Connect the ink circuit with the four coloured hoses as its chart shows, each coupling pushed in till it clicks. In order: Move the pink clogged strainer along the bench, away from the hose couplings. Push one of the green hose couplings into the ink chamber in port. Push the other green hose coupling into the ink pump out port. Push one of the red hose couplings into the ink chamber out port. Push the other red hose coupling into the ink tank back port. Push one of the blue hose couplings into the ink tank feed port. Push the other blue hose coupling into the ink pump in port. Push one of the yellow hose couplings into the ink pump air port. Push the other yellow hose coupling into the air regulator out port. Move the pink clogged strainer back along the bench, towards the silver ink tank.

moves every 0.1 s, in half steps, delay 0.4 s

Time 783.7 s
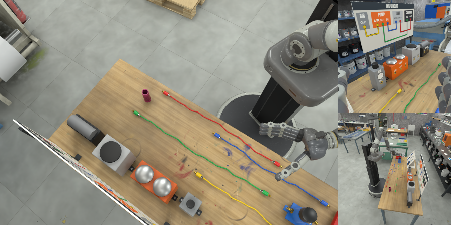C567 R572742310402515486488512599153t500408676i530590678m500590678r470590678e640637350

hold
B500500498
B500500493
B500500486
B500500479
R499500501 B500500472
B500500465
B500500459
R497500500 B500500453
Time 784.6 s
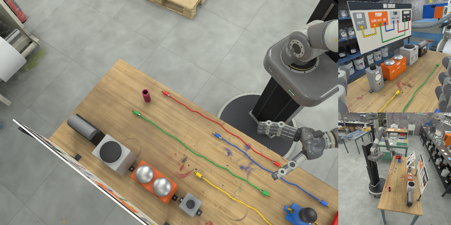C567 R569742312402515489491512599153t500408676i530590678m500590678r470590678e639637350

B500500448
B500500443
B500500438
B500500433
B500500429
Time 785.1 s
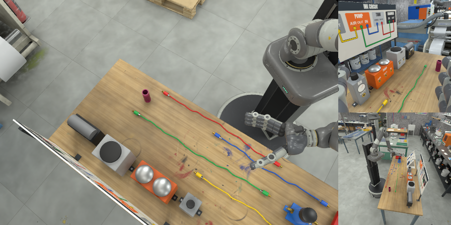C567 R554742322401515504506512599153t500408676i530590678m500590678r470590678e630637348

B500500426
B500500423
R500500503 B500500421
B500500419
B500500418
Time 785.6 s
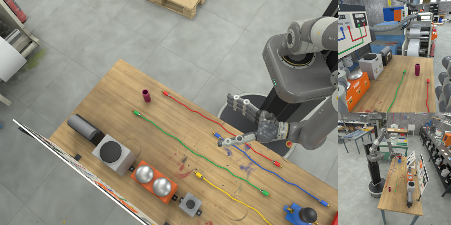C567 R533742342405515529531512594153t500408676i530590678m500590678r470590678e614637348

B500500417
B500500417
B500500418
B500500420
B500500422
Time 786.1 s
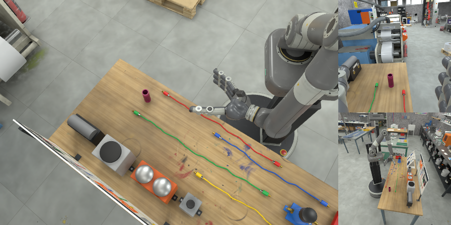C567 R516742373419515556558512581153t500408676i530590678m500590678r470590678e595637355

B500500423
B500500426
B500500431
B500500435
B500500439
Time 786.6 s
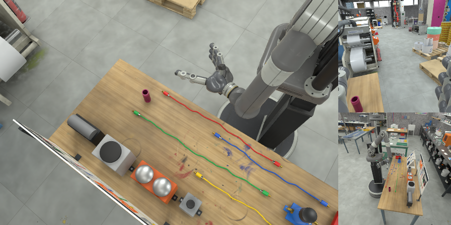C567 R509742408440515579580512559153t500408676i530590678m500590678r470590678e578637366

B500500444
B500500449
B500500455
R500500497 B500500461
B500500467
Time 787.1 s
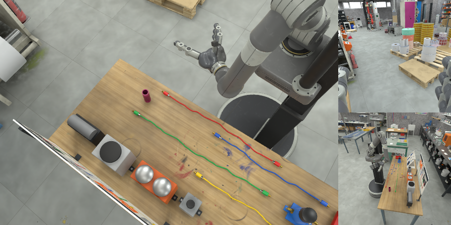C567 R512742437462515591592512537153t500408676i530590678m500590678r470590678e568637380

B500500474
B500500481
B500500487
hold
B505500499
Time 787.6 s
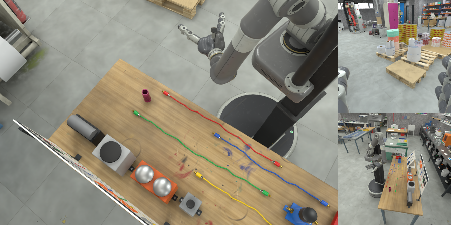C567 R517742454477515596597512522153t500408676i530590678m500590678r470590678e563637389

B514500502
R497500503 B525500503
B536500504
B546500504
B553500505
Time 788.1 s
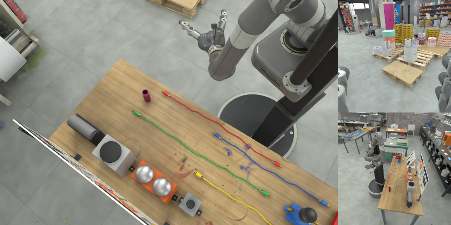C567 R518742458480515597598512519153t500408676i530590678m500590678r470590678e561637393

B559500506
B563500506
B565501506
R500500500 B564501506
B561500504
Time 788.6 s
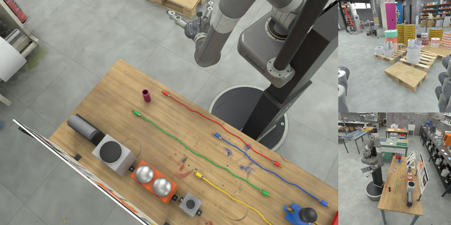C567 R504742473478515596597512520153t500408676i530590678m500590678r470590678e549637409

B556500503
B550500505
B541500504
B531500503
B520500502
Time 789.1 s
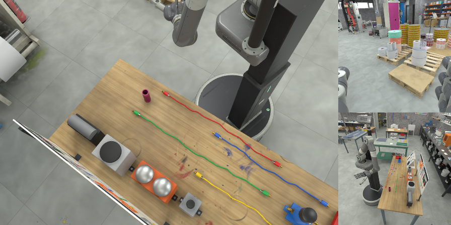C567 R479742501476515596597512522153t500408676i530590678m500590678r470590678e527637434

B509500501
B501500503
B499500508
B500500515
B500500522
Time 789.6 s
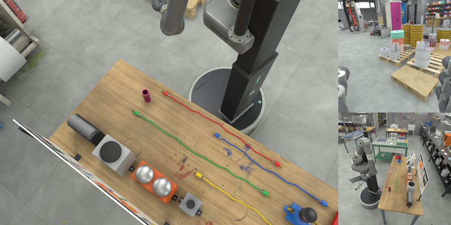C567 R467742513475515596597512523153t500408676i530590678m500590678r470590678e514637449

B500500529
B500500535
R500500497 B500500541
B500500547
B500500552
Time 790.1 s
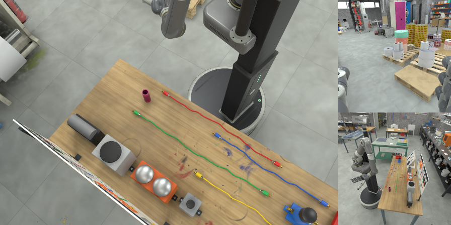C567 R465742507470515594595512529153t500408676i530590678m500590678r470590678e515637447

B500500557
B500500562
B500500566
B500500570
R501500499 B500500573
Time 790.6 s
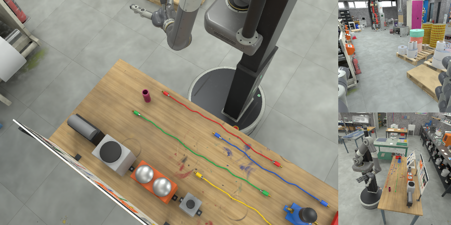C567 R461742487454515587589512545153t500408676i530590678m500590678r470590678e520637437

B500500576
B500500579
B500500581
B500500582
B500500582
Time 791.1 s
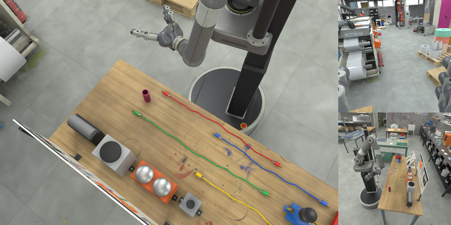C567 R461742456432515572574512567153t500408676i530590678m500590678r470590678e531637425

B500500583
B500500583
B500500582
B500500581
B500500578
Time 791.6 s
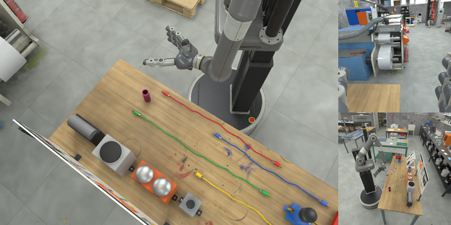C567 R472742422413515548549512586153t500408676i530590678m500590678r470590678e548637414

B500500576
B500500573
B500500570
B500500566
B500500562
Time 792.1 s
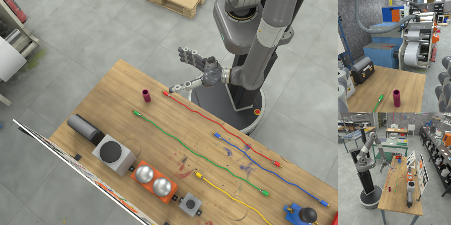C567 R491742395404515522523512597153t500408676i530590678m500590678r470590678e568637408

B500500557
R499498501 B500500552
B500500546
R499500501 B500500540
B500500534
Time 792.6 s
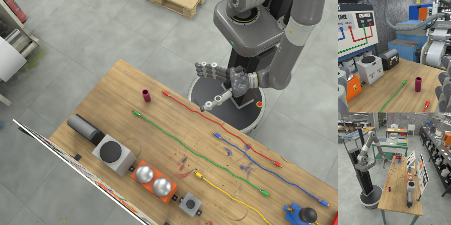C567 R514742376401515496497512599153t500408676i530590678m500590678r470590678e585637409

B500500528
R497500500 B500500522
B500500516
B500500509
hold
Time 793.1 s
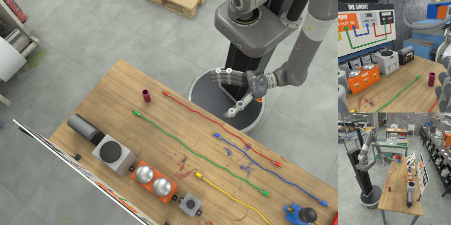C567 R532742367404515478479512597153t500408676i530590678m500590678r470590678e596637412

hold
hold
Ri500504498r500504498
Ri500515493r500515493
Ri500524487r500524487
Ri500527483r500527483
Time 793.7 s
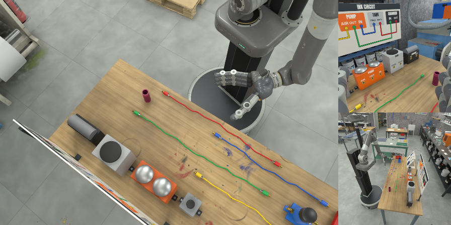C567 R537742365405515474475512596153t500408676i530590678m500590678r470590678e599637413

Ri500520485r500520485
hold
hold
hold
hold
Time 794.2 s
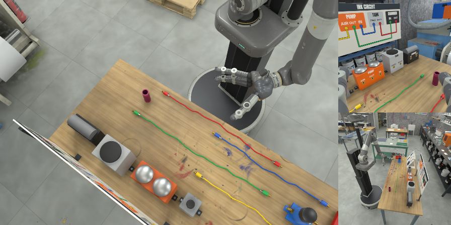C567 R537742365405515474475512596153t500407676i530617663m500590678r470617663e599637413

Re507502504
Re517502508
Re520504510
Rt500501500m500499500e522504512
R490502502504500496500t500509500m500491500
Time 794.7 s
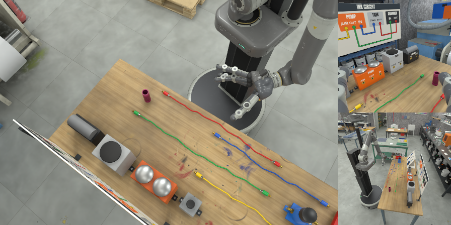C567 R536742365405515474475512596153t500407676i530624657m500590678r470624657e599637413

R476504502509502490500t500512500m500488500
R458506505515504481500t500511499m500489499
R444510508517504475500t500509499m500490499
R435514511520506472500t500507500m500489500
R433514511520508469500t500506500m500488500
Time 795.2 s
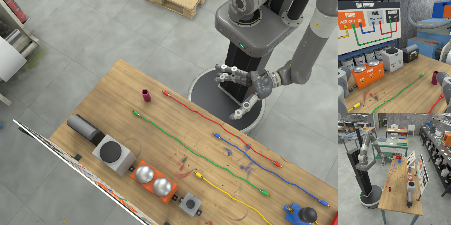C567 R535742365405518474476510596147t500413677i530624657m500584679r470624657e603637416

R433516511517510467500t500507500m500488500
R431520513514510467500t500507500m500488500
R430522517513512468500t500508499m500488500
R427524520510514468500t500508499m500488500
R425530523506516467500t500509499m500488496
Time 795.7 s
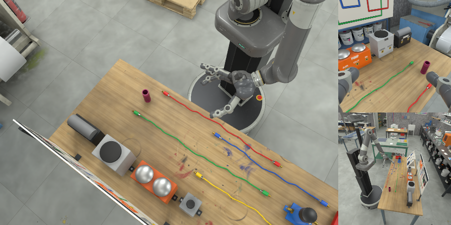C567 R519746368411544485483498598116t500426676i530624657m500565678r470624657e585628420

R423534530501516466500t500509500m500488491
R422538535496516466500t500510500
R420544540492516468500t500510500m500495492
R417548546490512472500t500510500m500498496
R419550547489508476500t500512493e444512487
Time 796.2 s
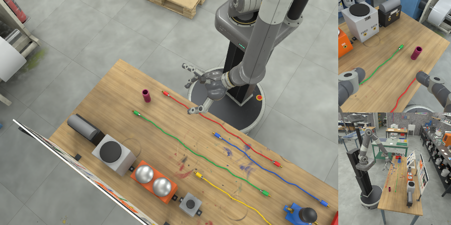C567 R501754373426567500493492599089t500436676i530624657m500548677r470624657e569624423

R421552547488500481500t500512488e452518478
R427552547488490489500t500506499i500499501m500494498r500499501e468526457
R441550544491486495500t500498502i500501500m500500499r500501500e498540431
R464534530497486497500t500502495m500501500e540554409
R479516516499486501500t500509496i500497503m500491498r500497503e563560408
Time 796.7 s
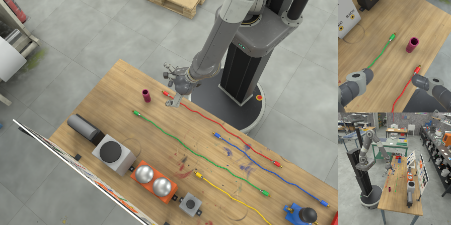C567 R477768385449586503505500600062t500453672i530624657m500539666r470624657e554626420

R481508509497486506500t500501497i500499501m500501501r500499501e557562417
R476510511499488504500t500499498m500503501e537560430
R475514512500486506500t500498497r500501499e519558441
R472522515500478508500e507572436
R468524520499470513500e496590431
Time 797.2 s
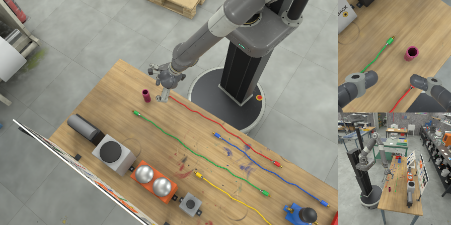C567 R465778393452587492493505600048t500461666i530624658m500533665r470624658e556637402

R467522518498466514500e493604431
R468522517499466516500e490614434
R474520517499466516500e482616443
R478520515498466514500e471612455
R478520515496466516500e460612466
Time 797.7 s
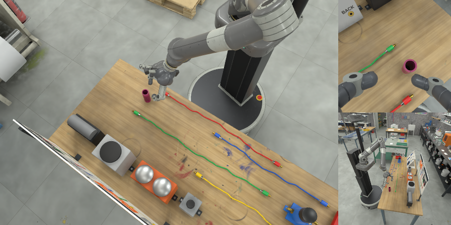C567 R457783397448584481472504596055t500460663i530624657m500538666r470624657e560656384

R478522512495468514500e454614477
R479520511494468516500e447610487
R481520509492468514500e440604497
R482522511493468513500e438596506
R485524511492470512500
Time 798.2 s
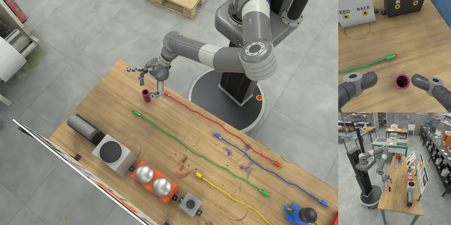C567 R449788400446576463442499581055t500460663i530624657m500538666r470625657e554687370

R489524509492478509500e441556517
R492522506493486507500e465548511
R497514503496492504500e479526508
R500506503
R500502500499500499500
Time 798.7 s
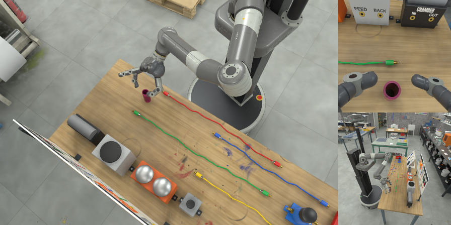C567 R445792402450567445422494563055t500460663i530624657m500538666r470625657e540713369

R500500500
hold
R501502501
R504518504e510528498
R507534504e516552501
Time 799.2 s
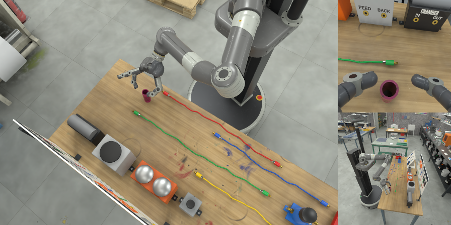C567 R444795402452564440418493557055t500460663i530624657m500538666r470625657e535720371

R507546501e520568505
R503548500e522568506
R501542501e522564509
R499530501e522556509
R501516501e516536506
R501506501e507512501
